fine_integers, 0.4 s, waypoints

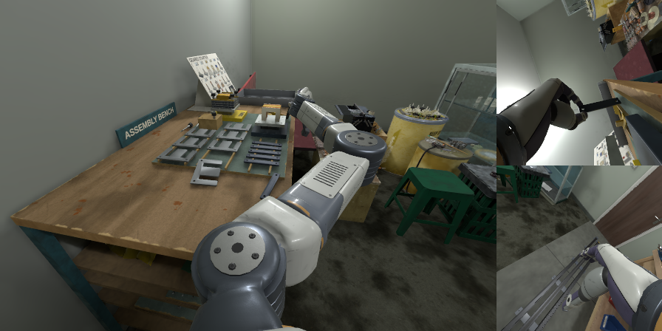R 625 1 61, 0 0 -100, 100 0 0, 96, tips 15 -12 123, 21 106 124, 4 106 125, -13 107 122, -28 104 102. L 367 975 104, -30 92 -23, -92 -34 -17, 3, tips 16 -34 124, 15 -61 125, 7 -45 63, -10 -43 56, -22 -42 51. Base. Head 83 31. Camera 61 89 340, 10 85 -52, 99 -12 0
62504,68,6067,-22211,-22216,21,9600,1494,-1204,12306,2111,10565,12424,395,10633,12532,-1255,10668,12163,-2814,10436,10223,36710,97474,10365,-16998,10159,11749,347,1598,-3443,12422,1540,-6097,12514,674,-4482,6296,-1015,-4308,5605,-2210,-4195,5096,0,0,0,14496,5490

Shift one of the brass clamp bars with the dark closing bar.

62487,48,6098,-22207,-22215,5,9600,1492,-1200,12307,2112,10562,12425,393,10631,12533,-1256,10666,12164,-2815,10434,10224,38286,94005,7719,-16799,10447,11515,0,1837,-6072,11301,2065,-3382,11282,666,-4438,6324,-1064,-4263,5565,-2164,-4167,5124,14,-6,0,14491,5491
